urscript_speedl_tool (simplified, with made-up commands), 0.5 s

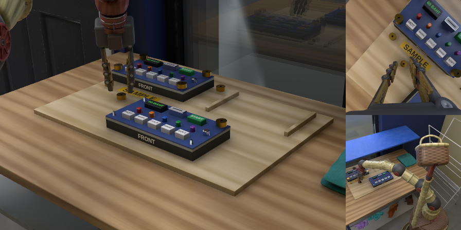R -154 530 1344, -1 97 24, 100 0 7, 37. Base. Camera 589, -1 42 91, 100 3 0

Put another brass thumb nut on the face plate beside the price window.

speedl(in_tool([-0.001, 0.001, 0.016, 0.00, 0.00, 0.00]), a=5)
rq_move(183)
set_base([0.000, 0.000, 0.000])
